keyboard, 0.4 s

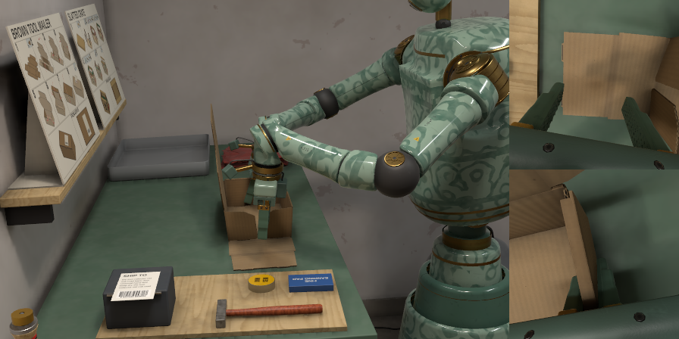R -49 617 1842, -35 94 -2, -6 0 100, 9. L -7 556 1458, -10 99 7, 8 -6 99, 72. Base. Camera 641, -1 28 96, 100 5 0

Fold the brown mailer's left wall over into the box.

R> x9 L> a2 f52 s10 i1 q7 x3
